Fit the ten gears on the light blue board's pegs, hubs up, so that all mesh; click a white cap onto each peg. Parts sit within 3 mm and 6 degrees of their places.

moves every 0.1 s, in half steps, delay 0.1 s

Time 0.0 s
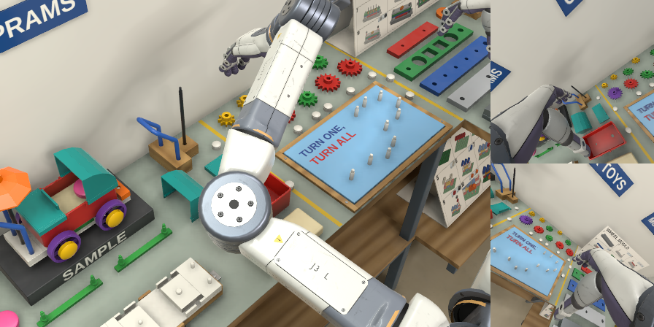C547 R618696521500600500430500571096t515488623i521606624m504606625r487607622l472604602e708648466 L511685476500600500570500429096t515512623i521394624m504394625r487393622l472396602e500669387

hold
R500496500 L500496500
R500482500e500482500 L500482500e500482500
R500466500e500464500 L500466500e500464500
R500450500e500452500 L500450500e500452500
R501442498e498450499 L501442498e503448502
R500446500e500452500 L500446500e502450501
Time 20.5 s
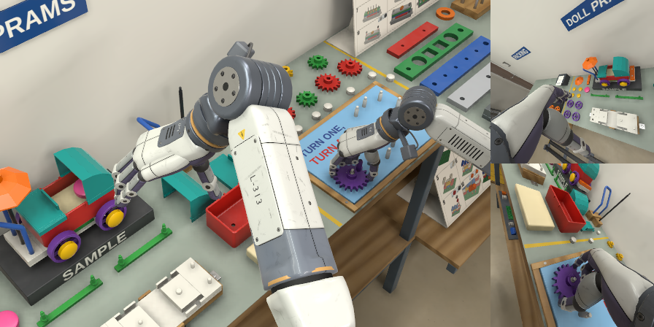C547 R563761487500600500400500509045t515505625i515586626m506545563r490543556l478541551e658737454 L478663392500600500600500491096t515512623i521394624m504394625r487393622l472396602e528646317

R500486500
R499472502
R498452503500502500500i500501500m500500501
R493436509500506500500t500504500i500498500m500499511r500497510l501498509
R480428528500510500500i500496500l501498508
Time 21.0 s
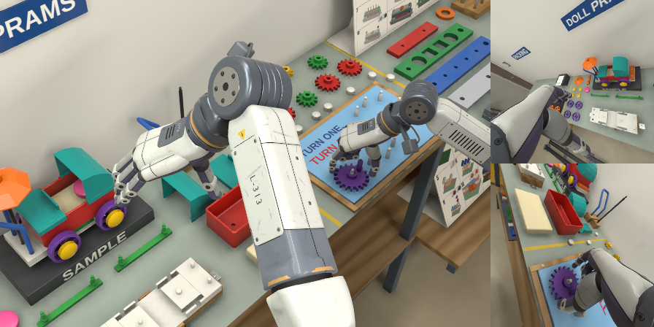C547 R563756488500600500400500510049t515503625i515589626m506545563r490543556l478541551e657736457 L478663392500600500600500491096t515512623i521394624m504394625r487393622l472396602e528646317

R469434549500512500500i500498500l500499507e439502564
R454458571500512500500t500503500i500497500l500500502e429500566
R444484586498512499500t500499500i500501500m500500501r500500501e429496561
R440498595500512500500t500504500i500496500m500499500r500500499
R440500595500514500500t500500499i500501500m500500501r500500501
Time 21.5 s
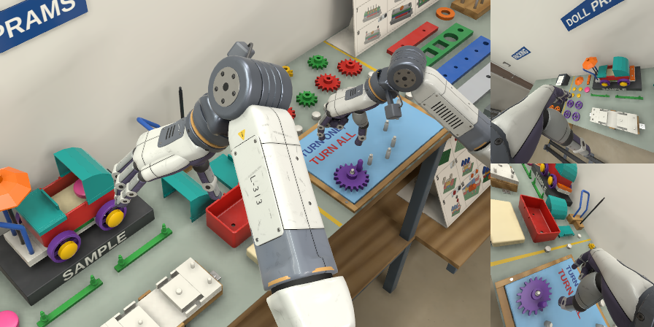C547 R554743501500600500402500519043t515507625i515585626m506544574r490540566l479539559e643736471 L478663392500600500600500491096t515512623i521394624m504394625r487393622l472396602e528646317

R439500592501514498500t500500499
R438500594503514500500t500498500i500503500r500500501
R439500592502512501500
R439502592502512501500
R440510591502514501500m500500499
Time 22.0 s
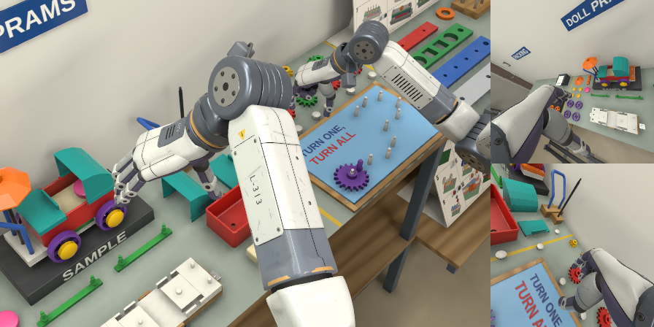C547 R539743524501600500405501530044t515506624i515587626m506544575r490540566l479539559e626731484 L478663392500600500600500491096t515512623i521394624m504394625r487393622l472396602e528646317

R444524586502514501500
R459546562502514501500
R476562537502512501500
R490558513502510501500
R498540503502508501500
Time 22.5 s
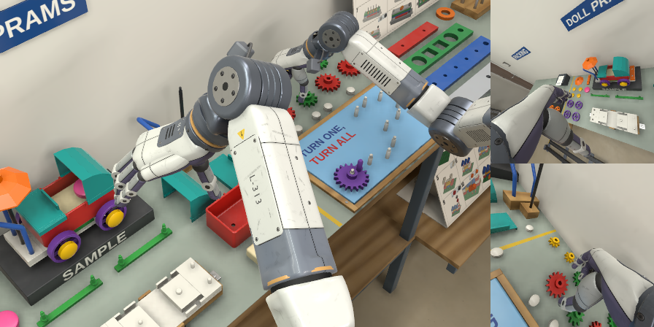C547 R528751542500600499409501541044t515506624i515587626m506544574r490540566l479539559e614727490 L478663392500600500600500491096t515512623i521394624m504394625r487393622l472396602e528646317

R500522500
R500514500
hold
hold
hold
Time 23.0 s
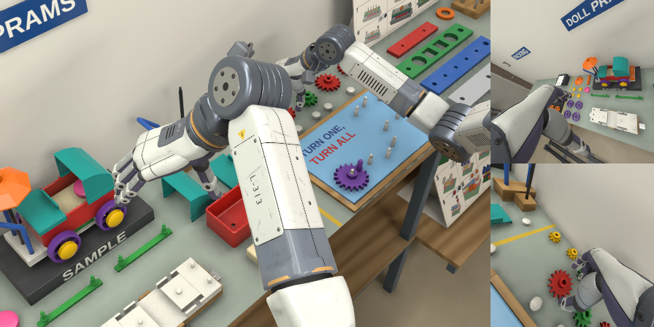C547 R527757542500600500410500544044t515506624i515587626m506544574r490540566l479539559e614729488 L478663392500600500600500491096t515512623i521394624m504394625r487393622l472396602e528646317

hold
R501518498
R501536498498502499500
R503540500
R502530501t500505500i500496500
R500520500
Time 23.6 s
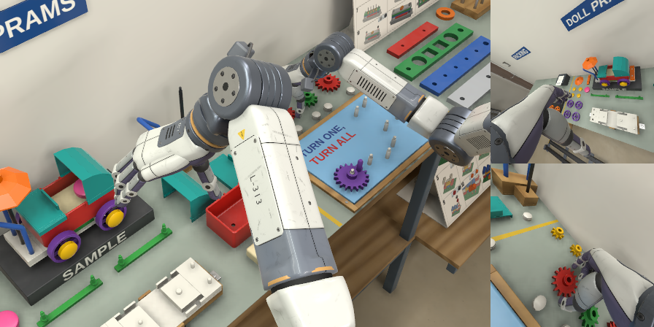C547 R528762542500600499411501545044t515506624i515587626m506544574r490540566l479539559e614730487 L478663392500600500600500491096t515512623i521394624m504394625r487393622l472396602e528646317

R498512499i500496500
Rt500504500i500496500
R501506498t500504500i500495500
Rt500499500
R501504498t500501500i501497500r500500499
R501494498t500506500i501493500m500500498r500500498l500500499
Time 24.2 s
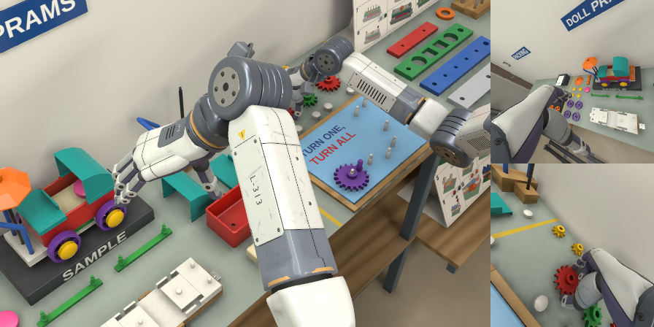C547 R527764542500600500411500545037t515511624i514583626m506544574r490540566l479539559e615730486 L478663392500600500600500491096t515512623i521394624m504394625r487393622l472396602e528646317

R502480497t500511499i501489499m500500497r500500497l501500497
R507460495t501511499m500500497r500500497
R514444488t501513499i501488499m500500497r500500497l501501497
R532436472500498500500m500500497r500500497e527504498
R551436456500496500500i501488499m500500497r500500497l500500498e543510488
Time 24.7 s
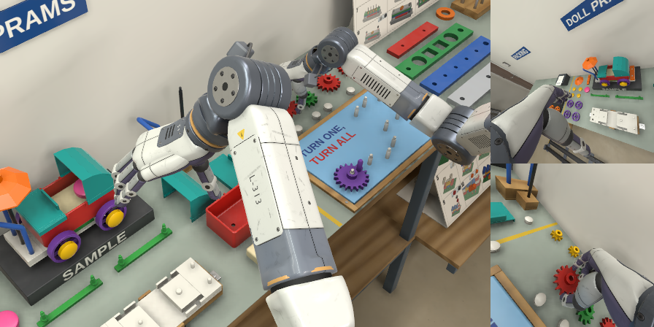C547 R529756541500600500411500545033t515514624i515581625m506544570r490540562l479540556e616730487 L478663392500600500600500491096t515512623i521394624m504394625r487393622l472396602e528646317

R569452440m500500497r500500497l500500498
R579466430500496500500
R585482425498496499500i501487499m500500497r500501497l500501498
R587490423498496499500
R587498423
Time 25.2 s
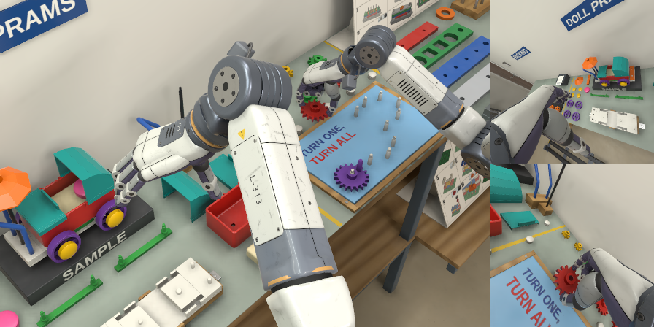C547 R547746525500600500409500542033t515514625i515580626m506544565r490541558l479540553e631733480 L478663392500600500600500491096t515512623i521394624m504394625r487393622l472396602e528646317

R587502423498496499500t501513498m500501498r499501499l500501499
R587504423
R585506425498496499500
R576510433r500501499l500500499
R562516445500496500500
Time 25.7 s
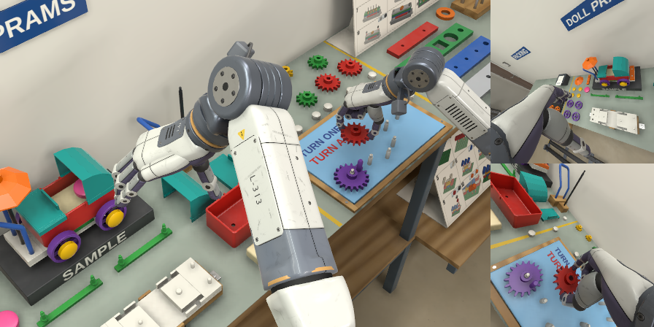C547 R568747506500600500408500539034t515514624i515580626m506545563r490542557l478542552e652736464 L478663392500600500600500491096t515512623i521394624m504394625r487393622l472396602e528646317

R539522464
R519524482e532490477
R505518497498498499500e523488503
R500512500e518486512
Re511490509
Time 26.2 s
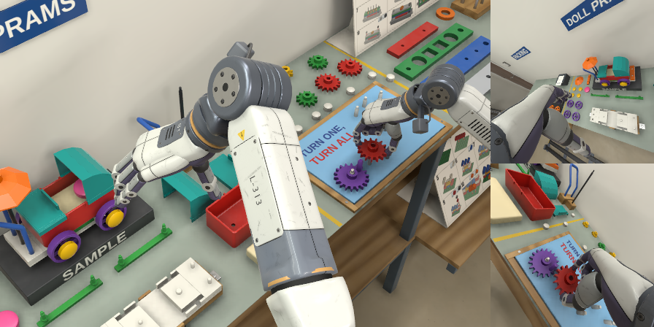C547 R575751500500600500407500537034t515514624i515580626m506545563r490542556l478541551e663734454 L478663392500600500600500491096t515512623i521394624m504394625r487393622l472396602e528646317

hold
hold
R500500500
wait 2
R500502500500500503500
R502504501501496508500e519490492
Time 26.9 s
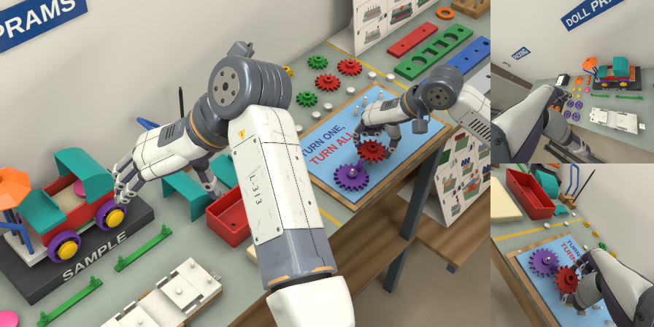C547 R575752500500600500407500537034t515514624i515580626m506545563r490542556l478541551e664733455 L478663392500600500600500491096t515512623i521394624m504394625r487393622l472396602e528646317

R502508501503496510500e529484495
R502510501502498507500e527482501
R500512500e516490502
R500512500
R500512500
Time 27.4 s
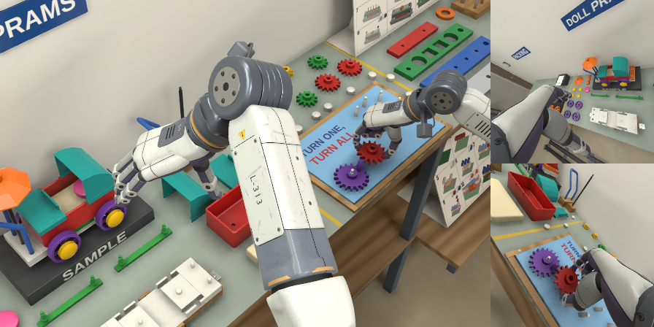C547 R575754500495600501407495536034t515514624i515580626m506545563r490542556l478541551e669730454 L478663392500600500600500491096t515512623i521394624m504394625r487393622l472396602e528646317

R500512500
R500512500
R500512500
R500512500
R500512500
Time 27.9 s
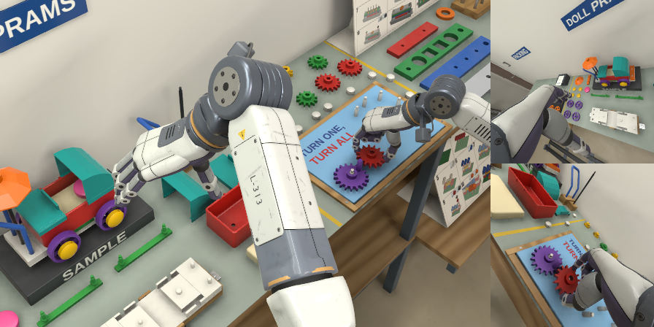C547 R575757500495600501407495536034t515514624i515580626m506545563r490542556l478541551e669730453 L478663392500600500600500491096t515512623i521394624m504394625r487393622l472396602e528646317

R500512500
R500512500e506492505
R500512500e513488513
R500512500e514484514
R500510500e510490510
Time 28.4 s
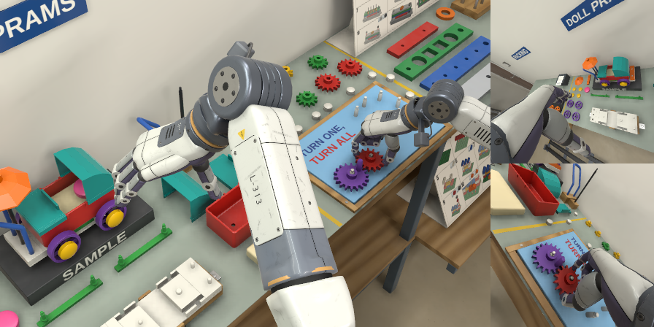C547 R575760500495600501407495536034t515514624i515580626m506545563r490542556l478541551e671729453 L478663392500600500600500491096t515512623i521394624m504394625r487393622l472396602e528646317

hold
R500504500
R500500500
hold
hold
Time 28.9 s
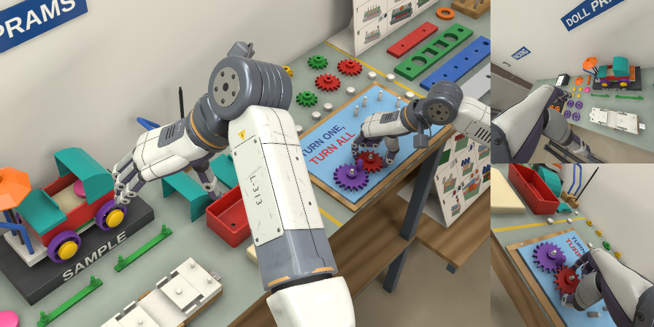C547 R575761500495600501407495536034t515514624i515580626m506545563r490542556l478541551e672728455 L478663392500600500600500491096t515512623i521394624m504394625r487393622l472396602e528646317

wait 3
Rt500508499i500492499
R500498500t500501500i500499500
Rt500498500i500502500
R500496500t500496500i500504500
R500488500t500496500i500504500
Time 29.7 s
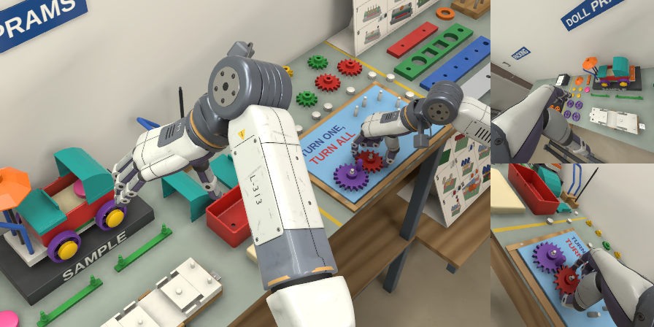C547 R575761500495600501407495536036t515512624i515582626m506545563r490542556l478541551e672728455 L478663392500600500600500491096t515512623i521394624m504394625r487393622l472396602e528646317

R499474502
R493454502500502500500t500498500m500499504r500498502l500499501
R484442508500504500500t500506500i501495500m500499511r500498510l501498509
R453454521498506499500t500506500i501489500
R420476536498508499500i500490500l501499506
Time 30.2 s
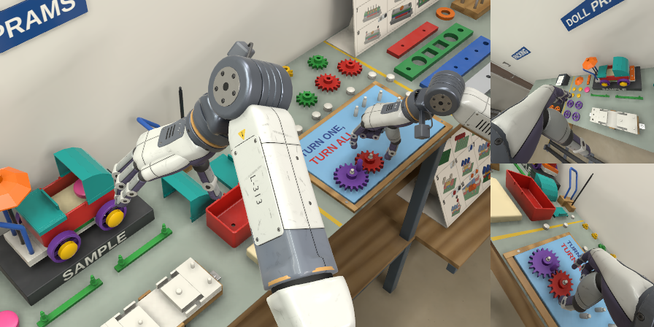C547 R574752501495600501407495537039t515509624i515585626m506544568r490540559l478540554e671727459 L478663392500600500600500491096t515512623i521394624m504394625r487393622l472396602e528646317

R399492547498510499500t500504500i500495500m500500502
R393498550501510498500
R392498549501510498500t500503500
R391498546501510498500t500501500i500498499
R390498548500510500500t500504500i500493499m500500499r500500499l500500499
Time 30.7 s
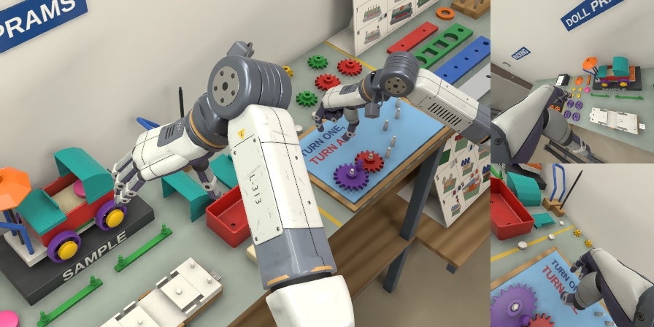C547 R551750511497600500410497544028t515516624i515575626m506543574r490540566l479539560e647732477 L478663392500600500600500491096t515512623i521394624m504394625r487393622l472396602e528646317

R392500549500510500500t500501500i500498500m499500500r501500500l500500499
R392500549500510500500t500501500i500502500m500500501r500500501l500500501
R393500548501510498500m500500501r500500501l500500501
R393500548501510498500
R393500548500508500500
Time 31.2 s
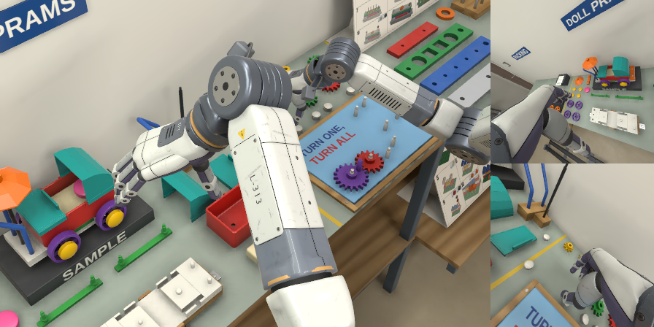C547 R524749523498600500414498552025t515519624i515574625m506543575r490540566l479539560e620729488 L478663392500600500600500491096t515512623i521394624m504394625r487393622l472396602e528646317

R390500548500508500500
R393504545500510500500
R409516537500510500500
R430532526500508500500
R460536514502506501500
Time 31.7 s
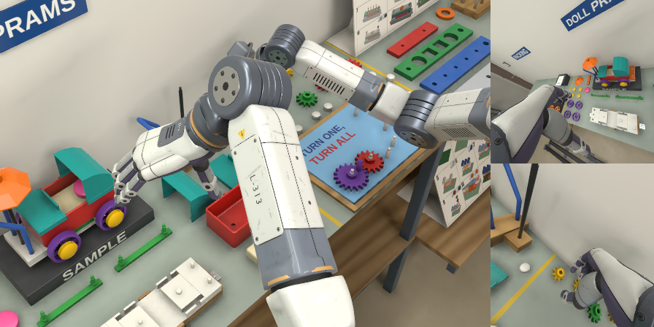C547 R499750535500600500419500559025t515519624i515575625m506543575r490540566l479539560e593721490 L478663392500600500600500491096t515512623i521394624m504394625r487393622l472396602e528646317

R483532505502506501500
R496524499
R498514499
hold
hold
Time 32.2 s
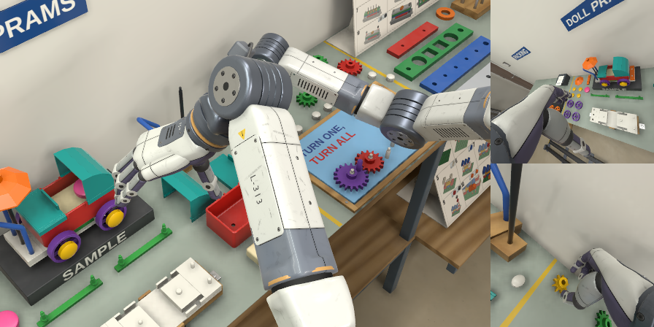C547 R493756537500600500421500562025t515519624i515575625m506543575r490540566l479539560e587720488 L478663392500600500600500491096t515512623i521394624m504394625r487393622l472396602e528646317

hold
R501518498500502500500
R502536497501506498500
R502540497
R501532498t500505500i500496500
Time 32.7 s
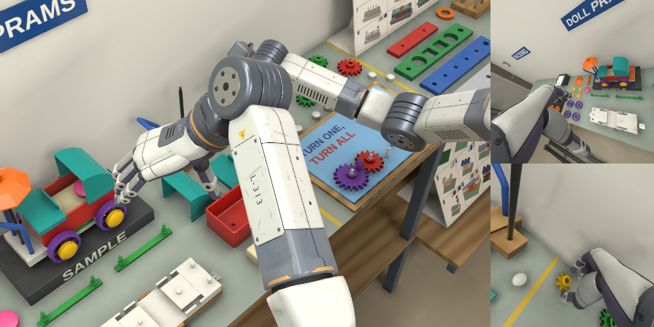C547 R494761537500600501423500564025t515519624i515575625m506543575r490540566l479539560e587721487 L478663392500600500600500491096t515512623i521394624m504394625r487393622l472396602e528646317

R500520500
R501512498t500505500
R500506500t500504500i500497500
R500506500t500504500i500497500
Rt500504500i500496500
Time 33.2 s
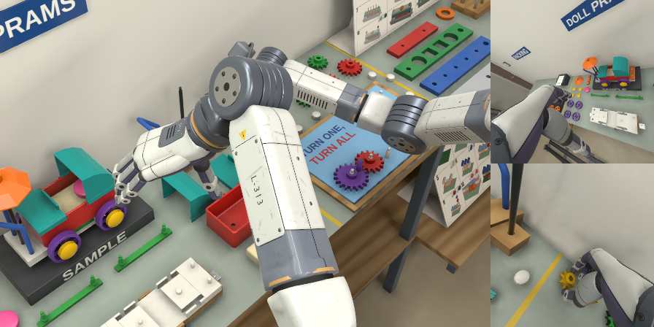C547 R494764537500600501423500564019t515523624i516570625m506543574r490540566l479539560e587721486 L478663392500600500600500491096t515512623i521394624m504394625r487393622l472396602e528646317

R499504502t500502500i500501500
R500494500t501505499i500498500m500500499r500500499l500500499
R503482500t501509498i501493499m500500497r500500497l501500498
R510460497t501511497i501489497l501500497
R522446495m500500497r500500497
R545440485t500510498i501489497m500500497r500500497l501500497
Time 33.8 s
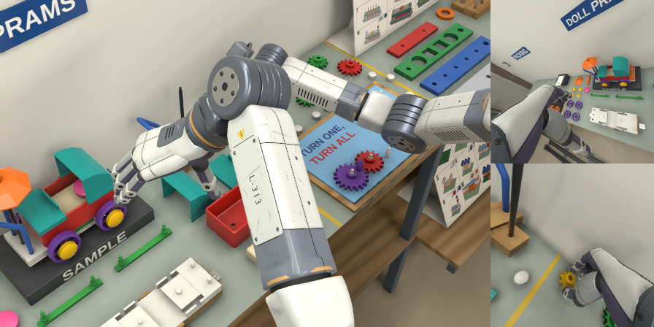C547 R494761536500600501423500564015t515526624i516569625m506543572r490540564l479539558e588721487 L478663392500600500600500491096t515512623i521394624m504394625r487393622l472396602e528646317

R570446476t500511498i501490498m500500497r500500497
R591460470497498500500m500500497r500500497l500500498
R601474466m500500497r500500497l500500498e592530497
R606486464498498499500
R606494464t501510498m500500497r500501497l500501498
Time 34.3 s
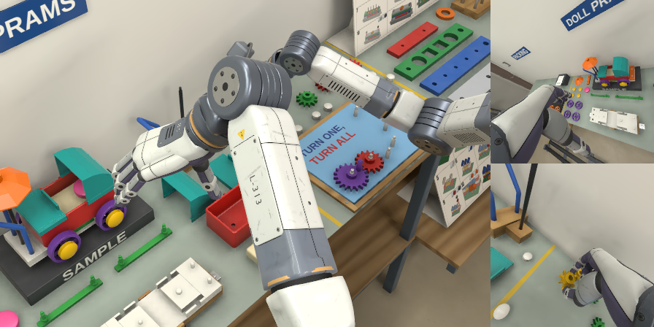C547 R512749531500600500423500563015t515526624i515569625m506544567r490540560l479539554e605726489 L478663392500600500600500491096t515512623i521394624m504394625r487393622l472396602e528646317

R607500462
R607502462
R606500464m500501498r499501499l500501499
R607500465498498499500
R608502464
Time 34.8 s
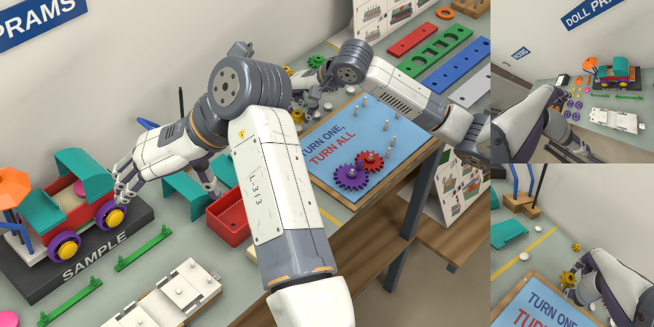C547 R538748522500600500422500563015t515526624i515568625m506544564r490541557l479540552e629732483 L478663392500600500600500491096t515512623i521394624m504394625r487393622l472396602e528646317

R608502464r500502499l500501499
R606502464
R606502464
R606502464
R604502465500498500500
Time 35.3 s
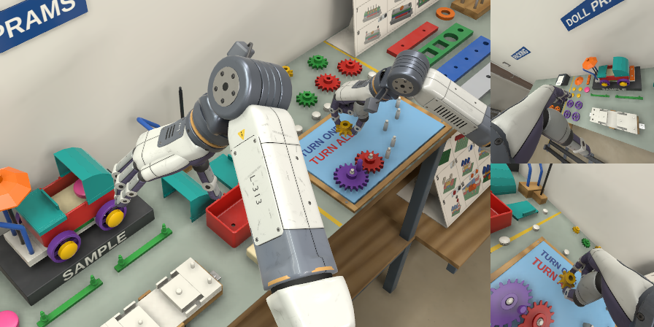C547 R564748513500600500422500562015t515526624i515568625m506545563r490543556l478542551e654732470 L478663392500600500600500491096t515512623i521394624m504394625r487393622l472396602e528646317

R595504468
R581508472
R552512483
R527516491
R508514496e513492493
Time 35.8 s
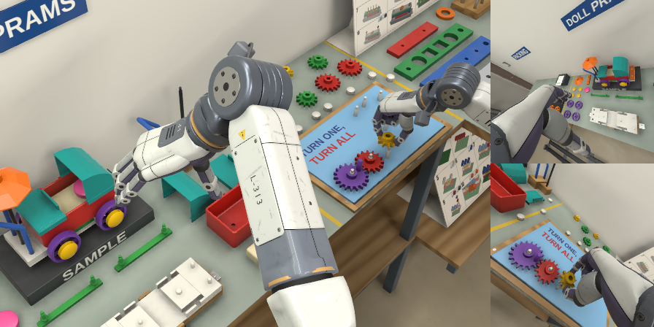C547 R585750505500600500421499562015t515526624i515568625m506545563r490543556l478542551e673727453 L478663392500600500600500491096t515512623i521394624m504394625r487393622l472396602e528646317

R501510498e512488507
R500506500
hold
hold
hold
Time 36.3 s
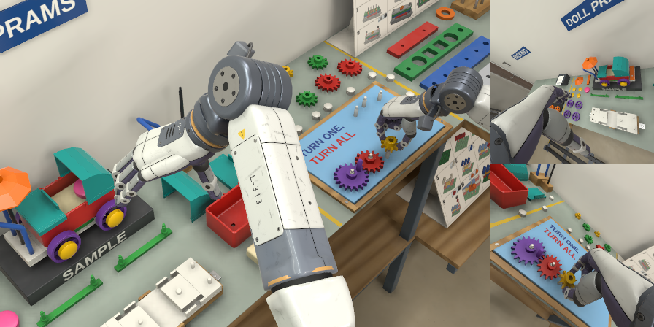C547 R586752505500600500421500562015t515526624i515568625m506545563r490543556l478542551e676725453 L478663392500600500600500491096t515512623i521394624m504394625r487393622l472396602e528646317

R500502500498498503500
R502504501497498510500
R503508502497498510500
R503510502
R500512500
R500514500
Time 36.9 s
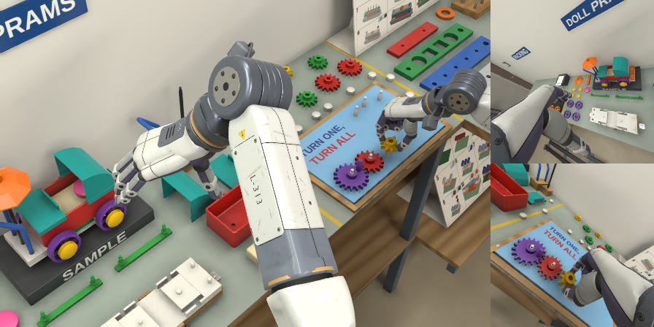C547 R587753505495600498420497561015t515526624i515568625m506545563r490543556l478542551e677724450 L478663392500600500600500491096t515512623i521394624m504394625r487393622l472396602e528646317

R499514502
R500512500
R500512500
R500512500
R499512502
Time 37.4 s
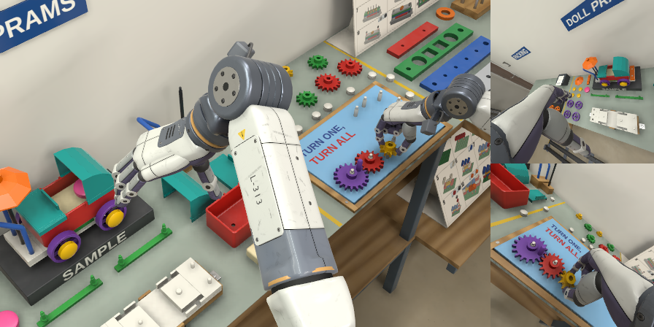C547 R587756505495600498420497561015t515526624i515568625m506545563r490543556l478542551e677725449 L478663392500600500600500491096t515512623i521394624m504394625r487393622l472396602e528646317

R499512502e509494502
R500514500e512486507
R500514500e514484511
R500512500e511490506
R500512500e506496502
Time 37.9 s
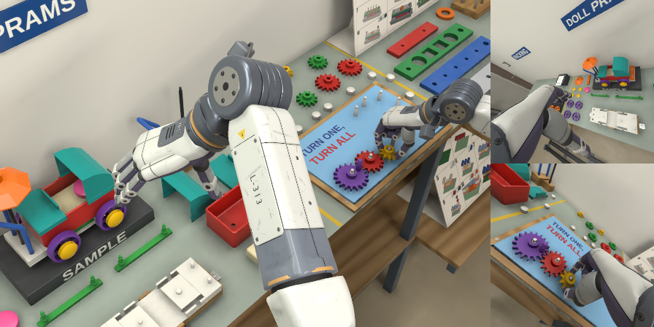C547 R586760505495600498420497561015t515526624i516568625m506545563r490543556l478542551e679723450 L478663392500600500600500491096t515512623i521394624m504394625r487393622l472396602e528646317

R500510500
R500506500499500502500
R500500500500500500500
hold
hold
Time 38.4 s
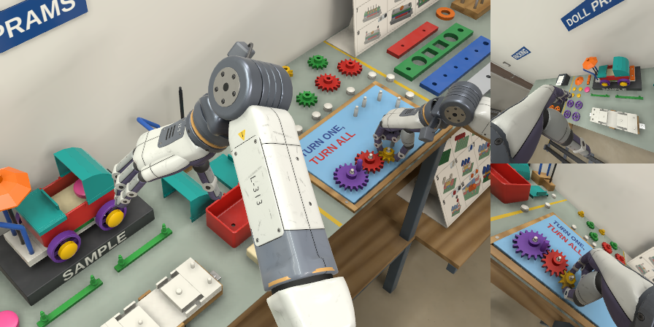C547 R587761505494600498420497560015t515526624i515568625m506545563r490543556l478542551e679722450 L478663392500600500600500491096t515512623i521394624m504394625r487393622l472396602e528646317

hold
hold
hold
Rt501508498i500493498
R500498500t500502500i500498500
Rt500499500i500501500
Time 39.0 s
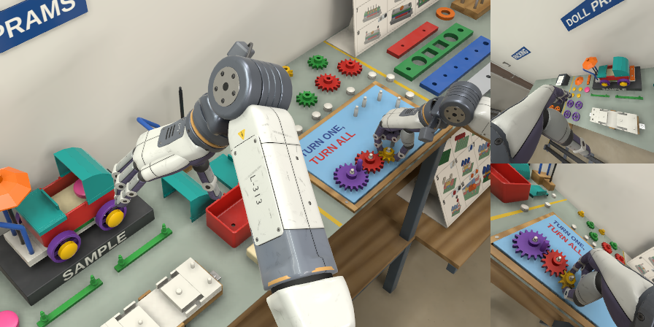C547 R586761505495600498420497560016t515526624i515568625m506545563r490543556l478542551e679722450 L478663392500600500600500491096t515512623i521394624m504394625r487393622l472396602e528646317

R502496501t500497500i501503500
R500488500t500496500i500504500
R499474502
R495454503500498500500i500501500m500499503r500498502l500499502
R486442512500496500500t500494500i500505500m500499507r500499504l500499503
